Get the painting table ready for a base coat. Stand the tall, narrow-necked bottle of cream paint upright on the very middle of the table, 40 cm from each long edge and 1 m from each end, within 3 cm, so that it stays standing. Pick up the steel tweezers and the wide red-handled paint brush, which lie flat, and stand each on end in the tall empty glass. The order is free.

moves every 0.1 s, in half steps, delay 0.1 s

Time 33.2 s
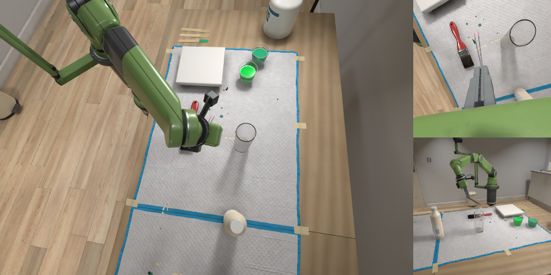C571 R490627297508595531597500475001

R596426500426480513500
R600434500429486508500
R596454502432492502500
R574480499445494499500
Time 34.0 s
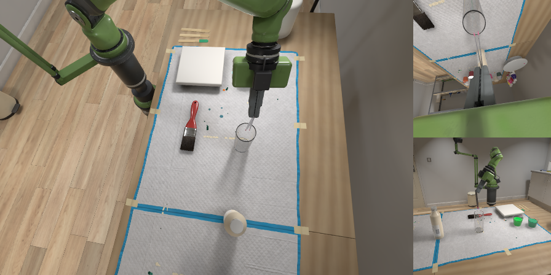C571 R521610297497585447600500494001

hold
hold
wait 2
R500506500
R500514500
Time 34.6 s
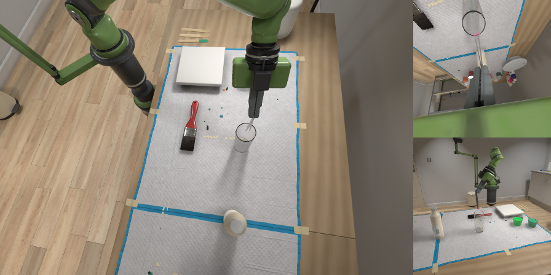C571 R522611297497585447600500494001

R498524502
R500534500
R500548500
R500562500
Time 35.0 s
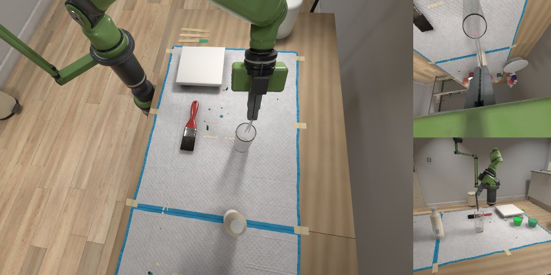C571 R521615297497585447600500494001

R500570500
R500572500
R500572500
R500572500
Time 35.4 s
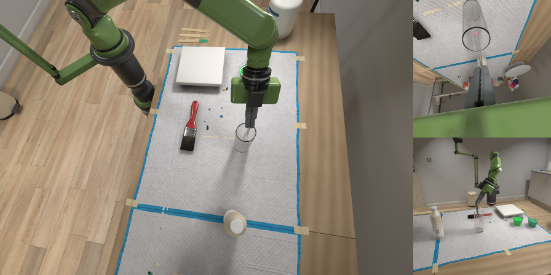C571 R521629297497585447600500494001

R500564500
R500554500
R500542500
R500532500
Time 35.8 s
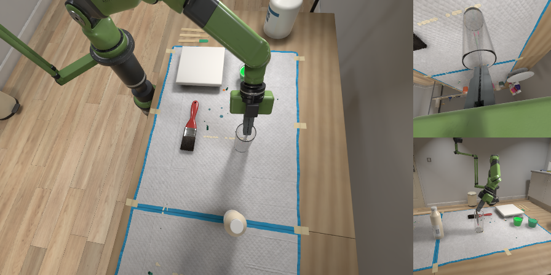C571 R521643297497585447600500494001

R500524500
R500522500
R500516500
R500508500
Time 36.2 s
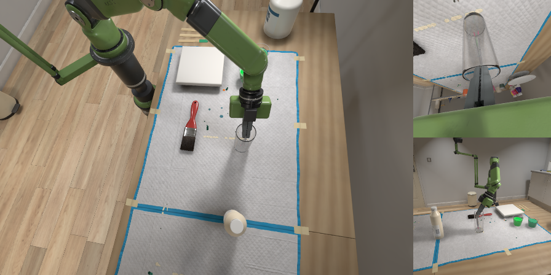C571 R521649297497585447600500494001

hold
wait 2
R500500500500500500510
R500500500500500500507
hold
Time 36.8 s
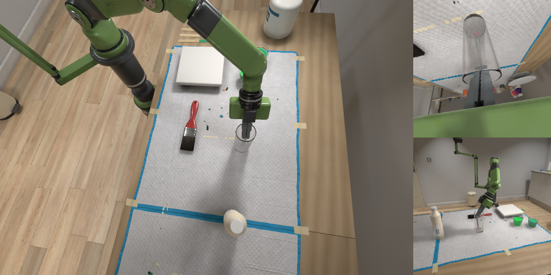C571 R521650297497585447600500494001

hold
hold
hold
R502494502
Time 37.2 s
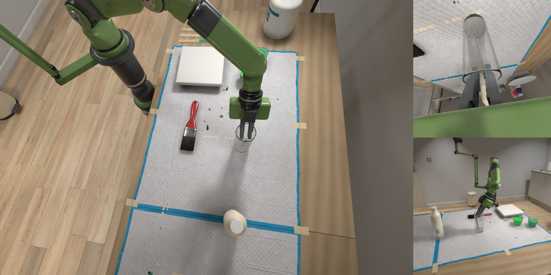C571 R521650297497585447600500494013

R502482502
R501458504
R498434508
R474432515519502498500
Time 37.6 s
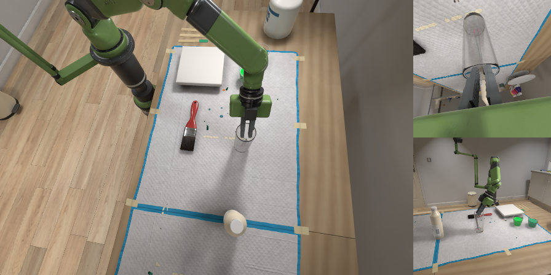C571 R521646298497585447600500494013

R435452527548504496500
R398478536567506494540
R381500542571506490540
R375520541565506491540
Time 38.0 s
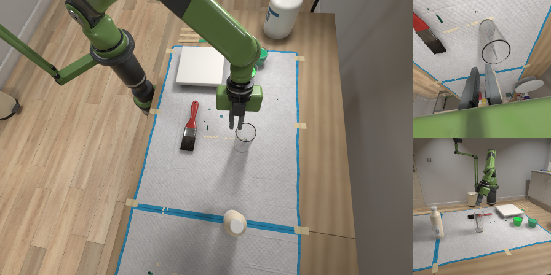C571 R510635303498596473600499491013

R376536537557506493540
R385556531544504497540
R399578526531502498540
R418596522523502499529
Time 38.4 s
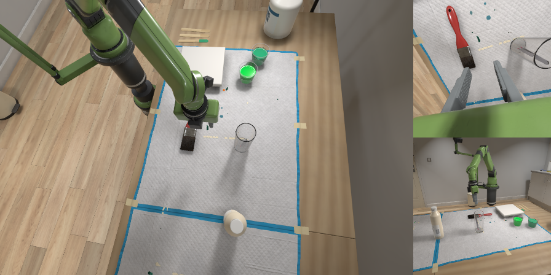C571 R485642310503599512599499487054

R443602519515502499500
R465588513510502500500
R484562507
R495534503502500500500
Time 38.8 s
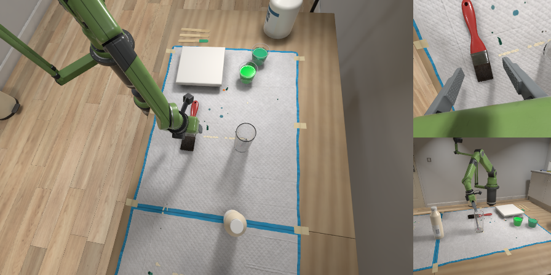C571 R471662313504597525599500486083

hold
hold
hold
hold
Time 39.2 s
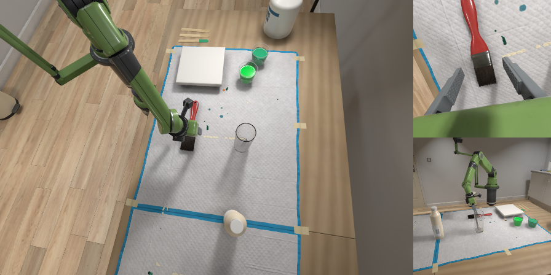C571 R471666314504597526599500486083

R500510502500500500486
R498522502500502500500
R497540504
R499550504
R501546504
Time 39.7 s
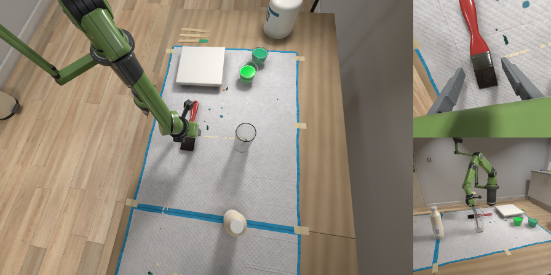C571 R470671314504597526599500485072

R501534504
R500522502
R500514502
hold
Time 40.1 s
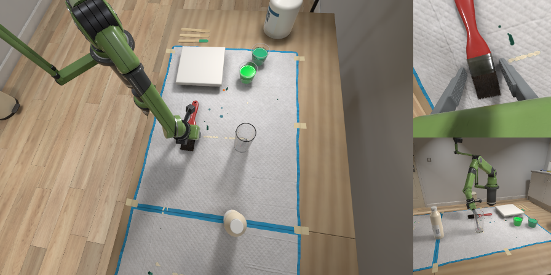C571 R470679315504597526599500485069

hold
hold
R500500500500500500469
hold
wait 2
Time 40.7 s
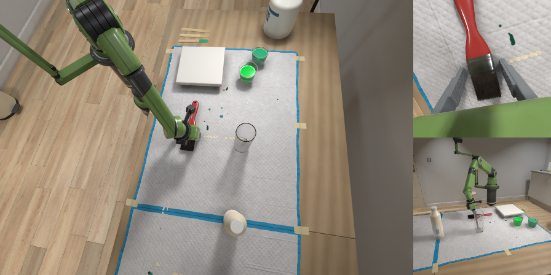C571 R470679315504597526599500485065

hold
hold
hold
hold
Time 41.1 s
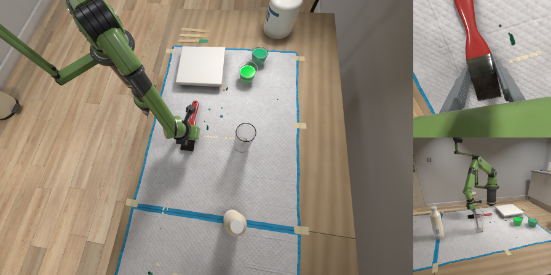C571 R470679315504597526599500485050

R500494500
R500484500
R502458498498500500500
R507424497494500501500
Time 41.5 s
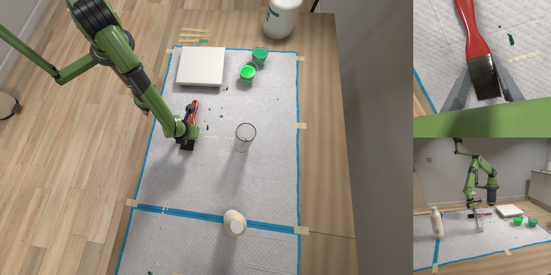C571 R470677315504597525599500485050

R520398494487500501500
R537388491483500503500
R554388487475498503500
R566394485468498506500
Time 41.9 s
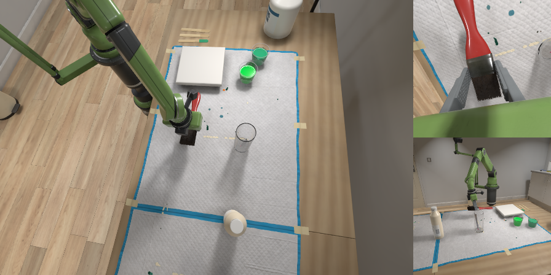C571 R476656314503599515599499485050

R574400481460498506500
R578398478452498506500
R579400476446498505500
R581394474438498505500
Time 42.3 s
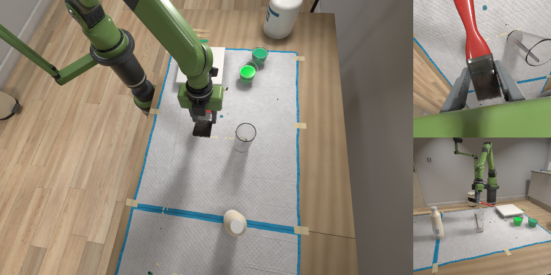C571 R492634310499599484599499487050

R578394471431498508500
R574394470427496509500
R574396470422496510500
R569400474420496510500
